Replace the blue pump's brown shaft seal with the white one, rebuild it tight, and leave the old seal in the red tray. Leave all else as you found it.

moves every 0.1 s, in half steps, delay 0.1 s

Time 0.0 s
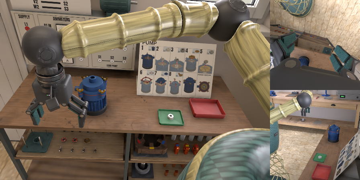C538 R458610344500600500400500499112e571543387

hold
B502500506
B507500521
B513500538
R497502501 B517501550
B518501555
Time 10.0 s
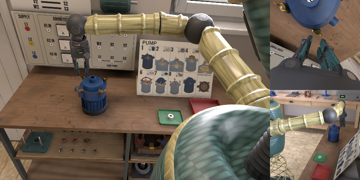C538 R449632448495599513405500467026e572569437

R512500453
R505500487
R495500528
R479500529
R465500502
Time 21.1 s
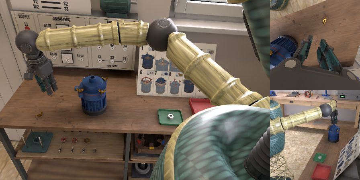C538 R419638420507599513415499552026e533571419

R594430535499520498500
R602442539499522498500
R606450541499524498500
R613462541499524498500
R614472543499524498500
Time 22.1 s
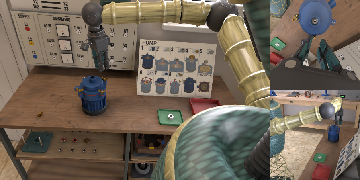C538 R476620441510599508444499583026e588554436

R532542512501508497500
R511526505
R503508501
hold
R500500500
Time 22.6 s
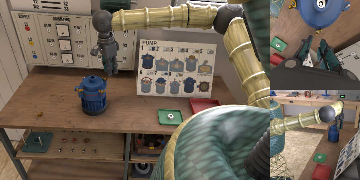C538 R483627444512599508448500585026e596557438

R500502500
R501512497500502500500
R498522494500504500500
R498526494
R497524499
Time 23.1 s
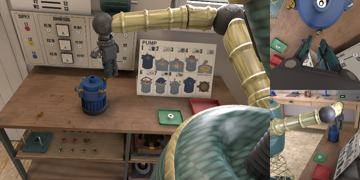C538 R483630443512599507450500586026e596558438

R496514508
R489504520
R478500532
R474500537500502500500
R501500509
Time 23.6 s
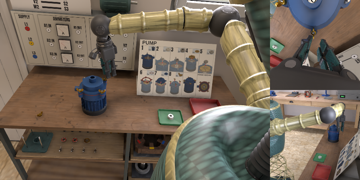C538 R480633448513599507449500586027e593560438

R531500474
R533496460e536498502
R511496466
R475502474
R458502478
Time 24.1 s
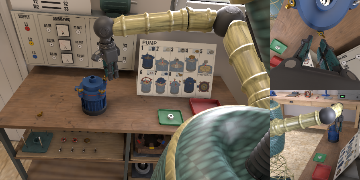C538 R484633442512599507450500587026e597560438

R487500492
R522500511
R524500527
R497500534
R472500536
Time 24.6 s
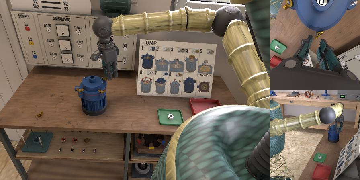C538 R483633444512599507450500587026e596560438

R472498534
R503498508
R533500475
R533498460
R511496466
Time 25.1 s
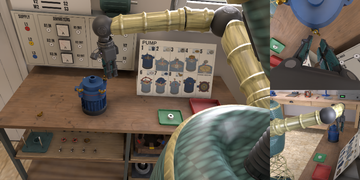C538 R484633446512599507450500587026e595560438

R474500472
R457502476
R487500492e489508502
R523500513
R525500529
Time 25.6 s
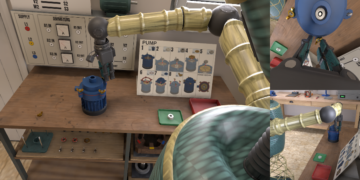C538 R481632441513599507450500587026e593560438

R497500534
R471500535
R472500534
R503498508501500502500
R533500475
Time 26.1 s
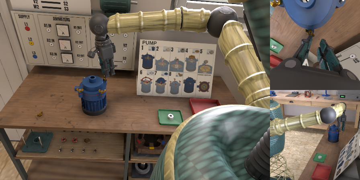C538 R479632449513599506450501587026e592561438

R534498462
R509498467
R475500471
R457502476
R484500494
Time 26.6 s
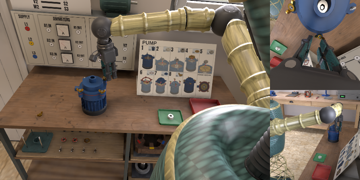C538 R481633441512599507450500587026e595559438

R517500510
R526498513
R511500505
hold
hold
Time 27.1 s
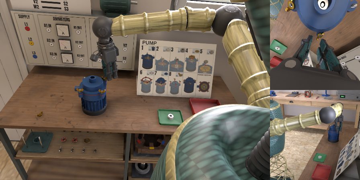C538 R483633442512599507450500587026e596559438

R500498514
R496498529
R480500538
R473500535
R500500507e504508502
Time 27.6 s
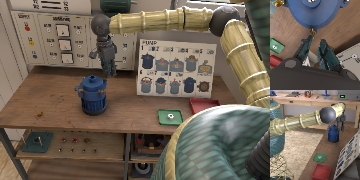C538 R480632448512599507450501586026e593560438

R532500473
R534498462
R509496467
R472500470
R457502476
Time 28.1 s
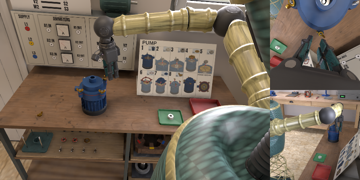C538 R484632442512599507450500586026e597560438

R488500494
R525500512
R524498527
R497500534
R472500536
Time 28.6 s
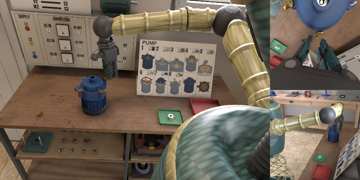C538 R483632445512599507450500587026e596560438

R472500534
R505498507
R533500475
R532498461
R511498466e513500501
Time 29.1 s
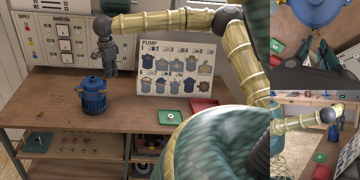C538 R484632446512599507450500587026e596560438

R475500471e478504500
R458502478
R485500493
R522500511
R524498527
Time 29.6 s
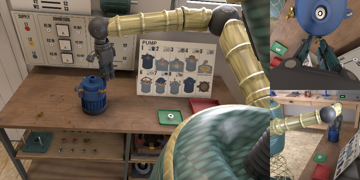C538 R481632441513599507450500587026e593560438

R497498534
R472500536
R472500534
R505500507
R533500475
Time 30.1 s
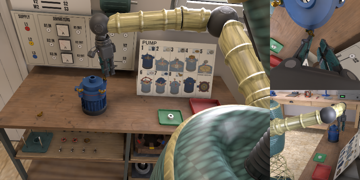C538 R479632449512599507450501586026e592561438

R533498463
R509496467
R475502471
R457502476
R485500493
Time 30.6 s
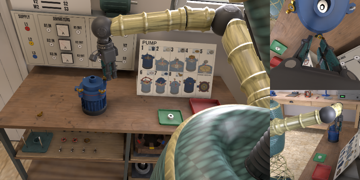C538 R481632441512599507450500587026e595559438

R522498511e525508505
R529502521
R509508516
R495506506
hold
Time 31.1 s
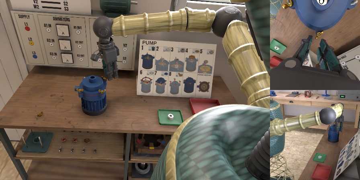C538 R483633444512599507450500587026e596561439

R503498501
R503500501500500500474
hold
hold
R500498500
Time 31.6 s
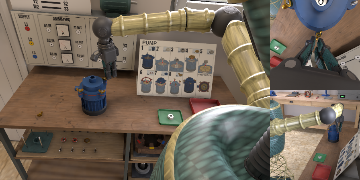C538 R483633444512599507450500587002e596561439

hold
hold
R500496500
R500492500
R499486498
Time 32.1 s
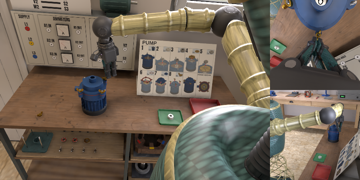C538 R483633444512599507450500587002e596560439

R499484498
R499488498
hold
hold
R500500500
hold
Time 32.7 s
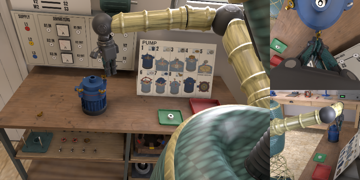C538 R483630444512599507450500587002e596559438

R508492497500510500500
R523480494500524500500
R547482487500548500500
R574500481500578500500
R588526476500596500500
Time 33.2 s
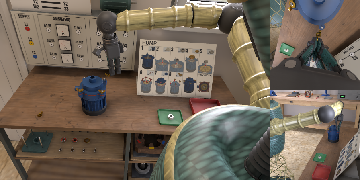C538 R490627442513599504475499597002e601556437

R592548475498602501500e589508499
R592564475497602499500e592520500
R591578477497598499500e588526498
R580590479499586498500e578530497
R567600481499572498500e563538500
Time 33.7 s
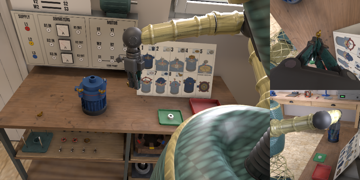C538 R515644435511599491563500578002e624558437

R547598487500552500500
R526586492500530500500
R511566495500514500500
R502548499
R500528500
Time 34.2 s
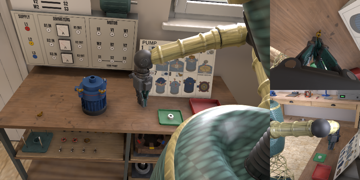C538 R524667433507599488586500551002e634568438

R500510500
hold
hold
R499504498500500500520
hold
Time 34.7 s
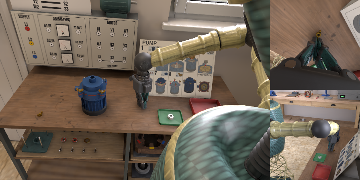C538 R524669433507599488586500551002e633569438

hold
hold
R500492500
R500484500
R497460499500502500500
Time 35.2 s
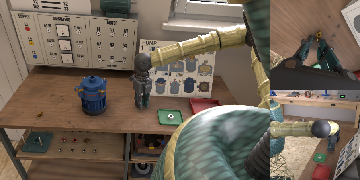C538 R524669433507599488586500552026e633569438

R491430497500506500500
R475406493500514500500e493460490
R456396489499524498500e477454491
R438400484499534498500e460448491
R423406480500542500500
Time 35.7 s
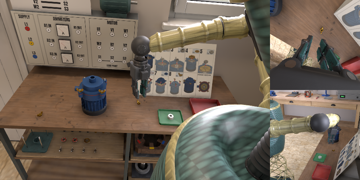C538 R517647431505599487592500539026e632560436

R413414475500548500500
R404424474500554500500
R397436474498558501500
R393444472498562501500
R390452471500564500500e410456479
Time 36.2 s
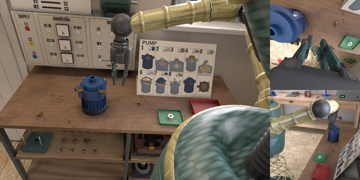C538 R492626424499599486599500490026e613544432

R388460471501564502500
R384472468501566502500
R384482468501568502500
R386500469499566503500
R394524473499562503500
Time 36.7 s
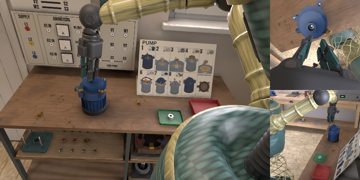C538 R461618416491599490574500433026e586532424

R419540481501546502500
R454546490501526502500
R482536495501510502500
R497520499
hold
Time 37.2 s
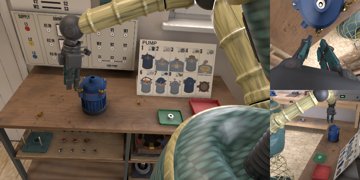C538 R446627412489599493552500414026e567531418

hold
hold
hold
R503500501500502500500
R504498502
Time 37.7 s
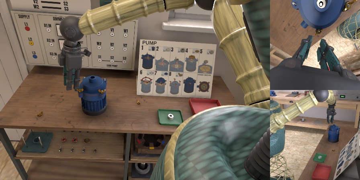C538 R446627412488599493552500415026e567531418

hold
hold
hold
R497512499
R498524501500502500500
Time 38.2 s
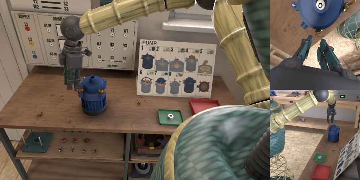C538 R446627412488599493551500414026e567531418

R498530501
R500524500
R506514491
R511504480
R522498468
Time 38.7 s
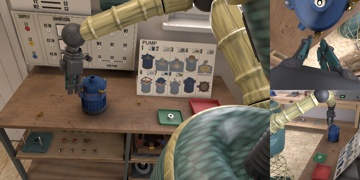C538 R447633411488599493550500414026e566532419

R526498463
R500498490e501504504
R470498523
R467504540
R488502532
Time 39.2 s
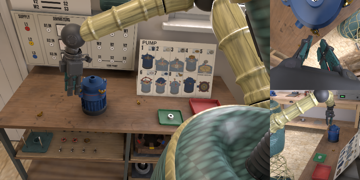C538 R446633410488599493551500414026e566532419

R524498525
R542498522
R513500508
R478500489
R477500470
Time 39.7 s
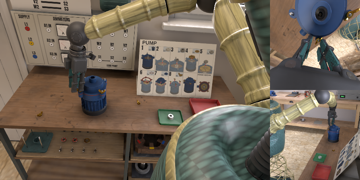C538 R448633415488599493550500414026e569534421

R501498463
R527496462
R529498465
R497500492
R464502522
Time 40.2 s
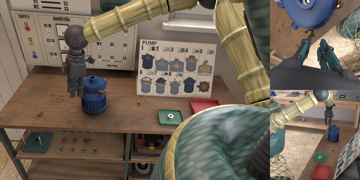C538 R450633407488599494551501414026e568530418

R466502538
R491502536
R526498528
R542498522
R511500505
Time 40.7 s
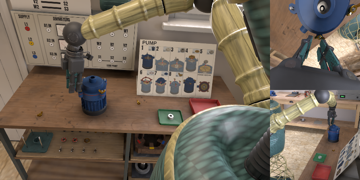C538 R448633415488599493551500414026e567534420

R475500485
R477500470
R503498466
R527496462
R529498465
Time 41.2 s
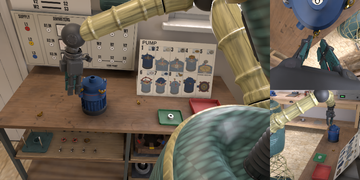C538 R448633410488599493550500414026e566532419

R497500492
R465502517
R465502531
R488502532
R526500531
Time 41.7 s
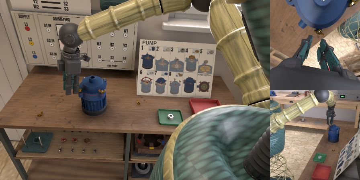C538 R445633412488599493551500414026e565533419

R543498524
R516498506
R482500488
R474502484
hold
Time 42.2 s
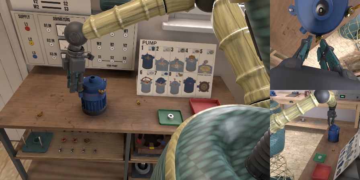C538 R447633414488599493551500414026e568533420

R500498500
hold
hold
hold
R499500498
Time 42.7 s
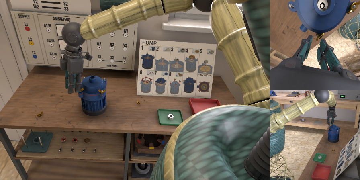C538 R446633413488599493550500414026e566533419

hold
hold
R504498485
R510498472
R520498462
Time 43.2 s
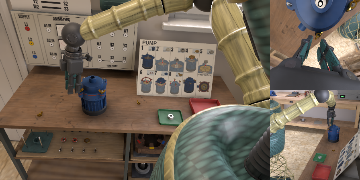C538 R447633411488599493550500414026e566533419

R524498464
R500498493
R468500524
R467504537
R488502532
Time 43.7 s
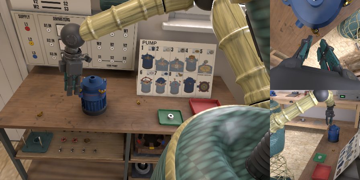C538 R445633410488599493551500414026e565531418

R525496529e529510517
R543498524e543504517
R512502506e512500504
R477502487
R476500468
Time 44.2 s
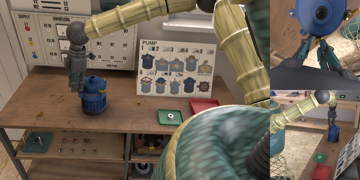C538 R448633415488599493550500414026e569534421

R502498464
R527496462
R529498465
R497500492
R464500525
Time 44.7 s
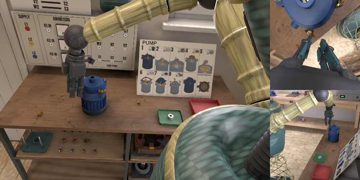C538 R450632406488599494551501414026e568530418

R464502537
R491502533
R526498528
R543498524
R511500505
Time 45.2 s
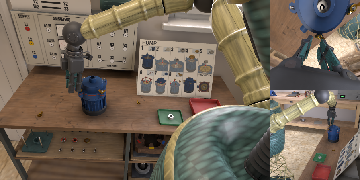C538 R448633415488599493551500414026e567534420

R475500485
R477500470
R503498466
R527496462
R529498465
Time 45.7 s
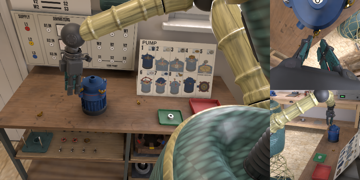C538 R447632409488599493551500414026e566532419

R498500494
R467500525
R464502537
R488502532
R525498529
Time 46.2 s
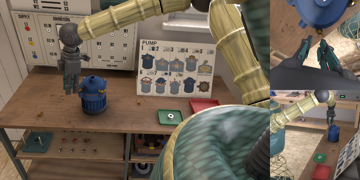C538 R444633412488599493551500414026e565533419

R543498524
R512500504
R477500484
R474504476
R491506484
